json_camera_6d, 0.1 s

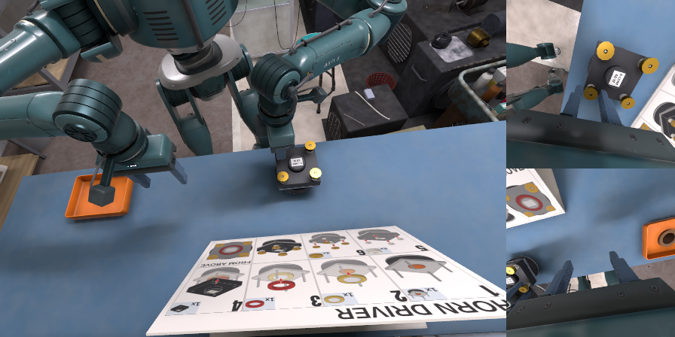R -179 22 492, 12 45 88, -99 11 8, 68. L 61 -49 574, 13 44 89, 12 88 -46, 31. Base. Camera 587, -13 -44 -89
{"right": {"position": [-0.179, 0.022, 0.492], "rotation": [0.057, 0.887, -0.458, -0.991, 0.107, 0.084], "gripper": 0.068}, "left": {"position": [0.061, -0.049, 0.574], "rotation": [0.984, -0.167, -0.057, 0.123, 0.880, -0.459], "gripper": 0.031}, "base": [0.000, 0.000, 0.000]}

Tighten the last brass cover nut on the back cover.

{"right": {"position": [-0.179, 0.022, 0.492], "rotation": [0.057, 0.887, -0.459, -0.991, 0.107, 0.083], "gripper": 0.068}, "left": {"position": [0.061, -0.049, 0.574], "rotation": [0.954, -0.299, 0.013, 0.271, 0.844, -0.463], "gripper": 0.015}, "base": [0.000, 0.000, 0.000]}
